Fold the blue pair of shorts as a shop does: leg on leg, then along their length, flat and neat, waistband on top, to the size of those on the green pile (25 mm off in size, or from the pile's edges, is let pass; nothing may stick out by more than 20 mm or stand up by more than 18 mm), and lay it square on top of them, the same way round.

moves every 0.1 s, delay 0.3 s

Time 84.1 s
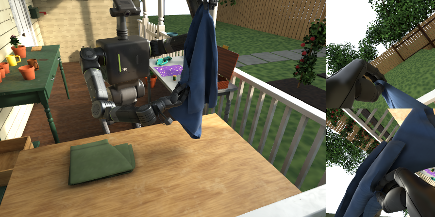C530 R523595467551423539556564553000t516548619i522560625m504558624r488557622l472558609e424635483 L543518482520577439476564573000t515452621i523442627m505442625r487450622l472448609e555562562

Ri500477491r500499500l500499500
hold
Rm501492497r500499500l500499500
Rt506525486
Rr500498500l500499500
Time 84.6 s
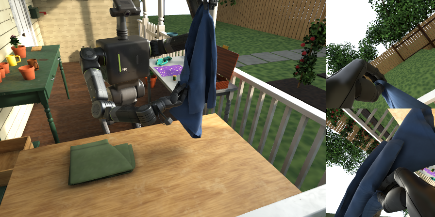C530 R523595467551423539556564553000t514548619i516561625m503557624r488555622l472557609e424635483 L543518482520577439476564573000t515452621i523442627m505442625r487450622l472448609e555562562

Ri503476490
Rt506526485m501491496l500499500
hold
Rl500499500
Ri494479491r500499499
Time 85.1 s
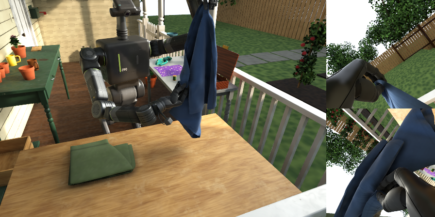C530 R523595467551423539556564553000t516550619i524559626m504557624r487554622l472555609e424635483 L543518482520577439476564573000t515452621i523442627m505442625r487450622l472448609e555562562

Rm501490496
hold
Rt504524486r500499500l500499500
Rt504525485
Rr500498500
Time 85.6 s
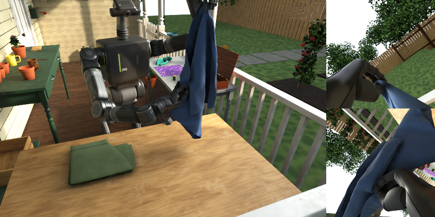C530 R523595467551423539556564553000t516550619i527556625m504557625r487553621l472554609e424635483 L543518482520577439476564573000t515452621i523442627m505442625r487450622l472448609e555562562

Rm501489495l500499500
Rt504525485i492480491
hold
hold
hold
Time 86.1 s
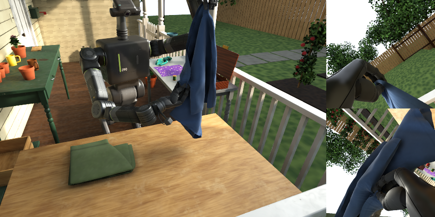C530 R523595467551423539556564553000t516550620i527556625m504557625r487551622l472553609e424635483 L543518482520577439476564573000t515452621i523442627m505442625r487450622l472448609e555562562

Rt504526484
Rr500499500
hold
hold
hold
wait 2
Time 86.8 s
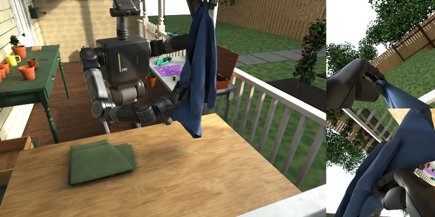C530 R523595467551423539556564553000t517551620i528556626m504557625r487551622l472553609e424635483 L543518482520577439476564573000t515452621i523442627m505442625r487450622l472448609e555562562

hold
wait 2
R497498500498501499500 L500498502
R495497499496502499500 L502499503
R491495497493503499500 L504499505500500501500
R489493496491504498500 L505500506
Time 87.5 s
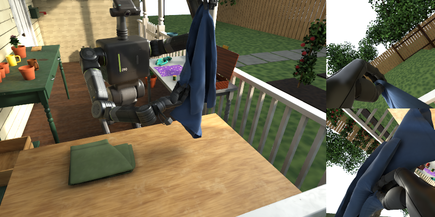C530 R523595467551423539556564553000t517551620i528556626m504557625r487551622l472553609e424635483 L543518482520577439476564573000t515452621i523442627m505442625r487450622l472448609e555562562

R488492496490505498500 L507500507500501501500
R488492496489506498500 L508501507500501501500
R488492496489506498500 L508501507
R488491495488506497500 L507502507500500501500
R488491495488505497500 L507502506500501501500
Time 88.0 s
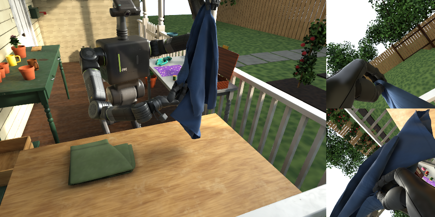C530 R519593465552428546561569539000t517551620i528556626m504557625r487551622l472553609e419635480 L546519484518577439476563573000t515452621i523442627m505442625r487450622l472448609e557564565

R488490495489506498500 L507502506501501501500
R488490496489506498500 L507502507501501501500
R488489497489506498500 L507503507500501501500
R488489497489506498500 L507504506500501501500
R489489496488506497500 L507504506
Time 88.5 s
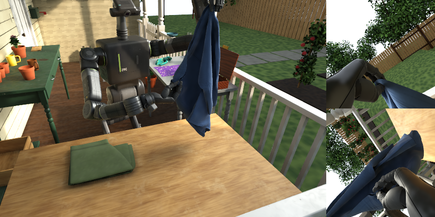C530 R514589463556437554566573517000t516551620i528556626m504557625r487551622l472553609e412633477 L551521487516578440476562574000t515452621i523442627m505442625r487450622l472448609e559566567

R489490496489505497500 L506503506500500501500
R490490497490505498500 L505503506500500501500
R492491498492504499500 L504503505500501501500
R494493499494503499500 L502501503500501501500
L500500502
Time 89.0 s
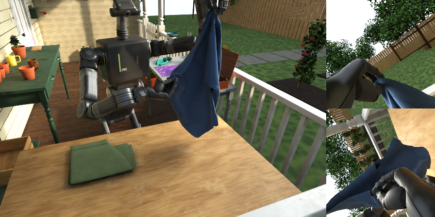C530 R508585461559447561570572496000t516551620i528556626m504557625r487551622l472553609e407632475 L555523489514578440475562575000t515452621i523442627m505442625r487450622l472448609e561569570

hold
hold
hold
hold
hold
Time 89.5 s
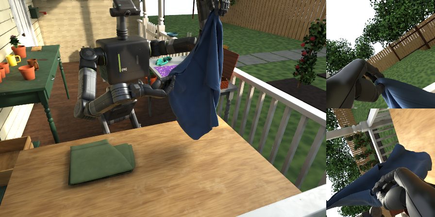C530 R507583460561450562570571488000t516551620i528556626m504557625r487551622l472553609e405631474 L556525490512579440475561575000t515452621i523442627m505442625r487450622l472448609e562570570

hold
hold
hold
hold
hold
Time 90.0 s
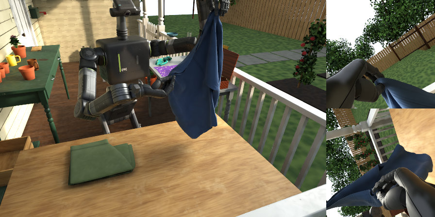C530 R507583460561450562570571488000t516551620i528556626m504557625r487551622l472553609e405631474 L556525490513579440475561575000t515452621i523442627m505442625r487450622l472448609e562570570

hold
hold
hold
hold
hold
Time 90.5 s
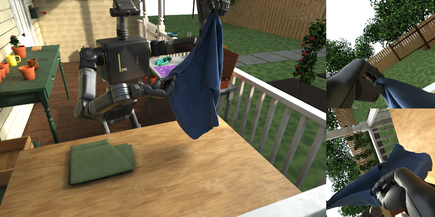C530 R507583460561450562570571488000t516551620i528556626m504557625r487551622l472553609e405631474 L556525490513579440475561575000t515452621i523442627m505442625r487450622l472448609e562570570

hold
hold
hold
hold
hold
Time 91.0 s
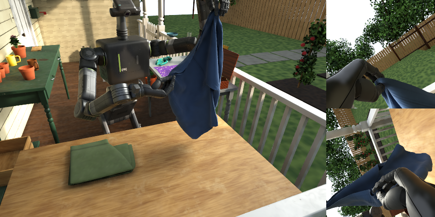C530 R507583460561450562570571488000t516551620i528556626m504557625r487551622l472553609e405631474 L556525490513579440475561575000t515452621i523442627m505442625r487450622l472448609e562570570

hold
hold
hold
hold
R497497500498501500500 L500499502
R495494500496502499500 L501500503
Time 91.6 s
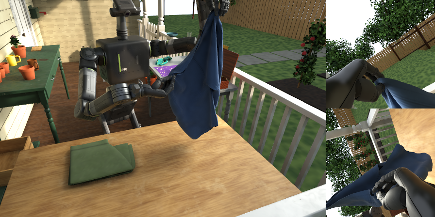C530 R507583460561450562570571488000t516551620i528556626m504557625r487551622l472553609e405631474 L556525490513579440475561575000t515452621i523442627m505442625r487450622l472448609e562570570

R493491499493504498500 L503502504500500501500
R491490498491505498500 L504504505
R490488498489505498500 L505505505500501501500
R490487498489505498500e489491494 L505505505
R491486498489506498500 L505506505500501501500
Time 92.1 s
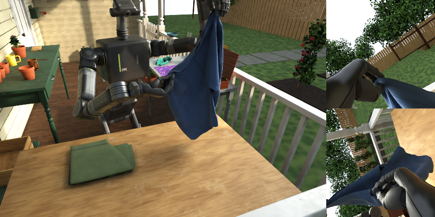C530 R506582460562453563570569482000t516551620i528556626m504557625r487551622l472553609e404630474 L557525491512579440475561575000t515452621i523442627m505442625r487450622l472448609e562571571

R490486498488506498500 L505507505
R491486499488506498500 L505507505500501501500
R491485499488506497500 L504506505500501501500
R491486499489506497500 L504507505501501502500
R491485498489506497500 L504507504
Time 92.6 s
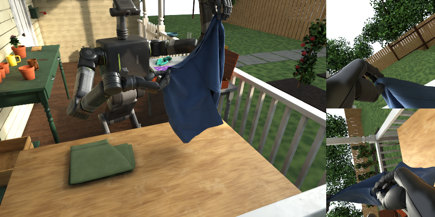C530 R501576459567464565569562462000t516551620i528555626m504557625r487551622l472553609e398627471 L560529493510579440475561575000t515452621i523442627m505442625r487450622l472448609e564575574

R491485499489506498500 L503508504
R492485500489506498500 L503508504500501501500
R492485500488506498500 L503507504
R493484500488506498500 L503508504500501501500
R493484500488506498500 L502508503500501501500
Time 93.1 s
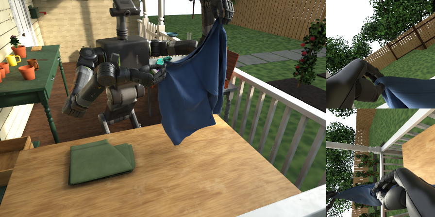C530 R497569458574476563565548442000t516551620i528555626m504557625r487551622l472553609e393623469 L563534494508580440475559576000t515452621i523442627m505442625r487450622l472448609e566579577

R494485500489506497500m500488494 L502508503
R494484501489505497500 L501508503500501501500
R494484501489505498500 L501509503
R494484501489506498500 L501509503501500502500
R494484501489506497500 L501508503
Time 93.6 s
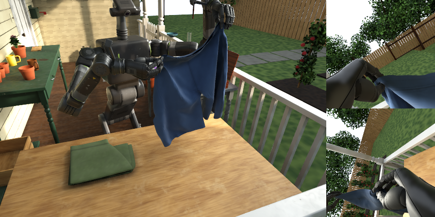C530 R494562457580486559560532427000t516551620i528555626m503557625r487551622l472553609e391619468 L565539496505580440475559577000t515452621i523442627m505442625r487450622l472448609e567584580

R494483502488506497500 L500509502500501501500
R495484502488506498500 L500509502500501501500
R496485502489506498500 L500509502500501501500
R497486502490505498500 L500508502500501501500
R497489502492504498500 L499506501
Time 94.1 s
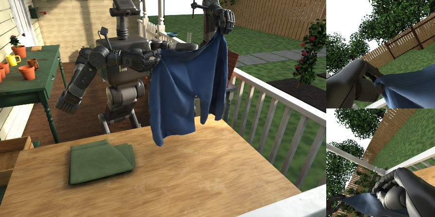C530 R492555457585495552552514416000t516552620i528555625m503557625r487551622l472553609e389615466 L565545496503581441474558578000t515452621i523442627m505442625r487450622l472448609e568588582

R497491502495503499500l500499500 L499503501
R498495501497502499500 L498501501
hold
R499499501
hold
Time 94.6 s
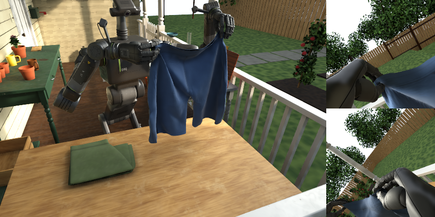C530 R491549458589500546546501411000t516552620i528555625m503557625r487551622l472552609e389612465 L566549497501581441474557578000t515452621i523442627m505442625r487450622l472448609e568591583

hold
B500501498
B499505487
B498512469
B497520452
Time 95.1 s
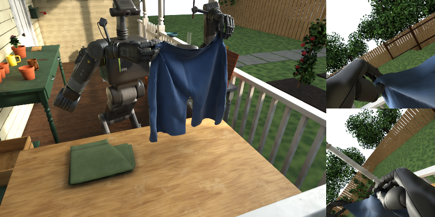C530 R491549458589500546546500411000t516552620i528555625m503557625r487551622l472552609e389612466 L566549497501581441474557578000t515452621i523442627m505442625r487450622l472448609e568591583

B496525440
B496526437
B497524441
B498519453
B498511470
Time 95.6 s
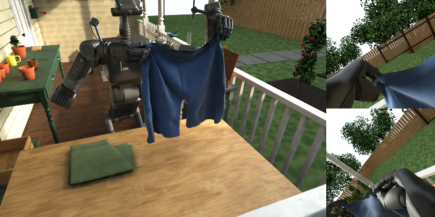C530 R480549457595500532532500405000t516552620i528555625m503557625r487551622l472552609e379612482 L559549485492581442486557581000t515452621i523442627m505442625r487450622l472448609e575591568

hold
hold
hold
hold
hold
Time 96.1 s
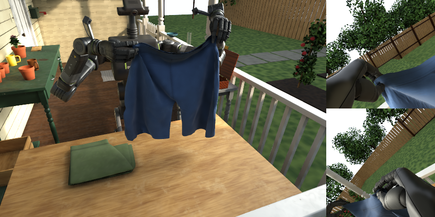C530 R471550457598500521521500402000t516552620i528555625m503557625r487551622l472552609e374612492 L553549475485581443496557582000t515452621i523442627m505442625r487450622l472448609e578590558

L502499502
hold
hold
hold
hold
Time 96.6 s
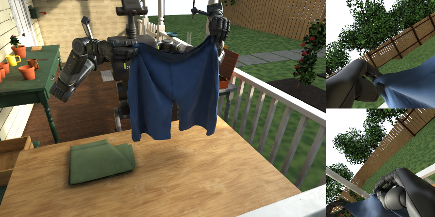C530 R471549458598500521521500402000t516552620i528555625m503557625r487551622l472552609e374612492 L552549476486581443496557582000t515452621i523442627m505442625r487450622l472448609e578591559

hold
hold
hold
hold
hold
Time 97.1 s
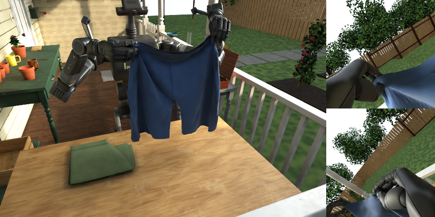C530 R470549458598500521521500402000t516552620i528555625m503557625r487551622l472552609e374612492 L552549476486581443496557582000t515452621i523442627m505442625r487450622l472448609e578591559

hold
hold
hold
hold
hold
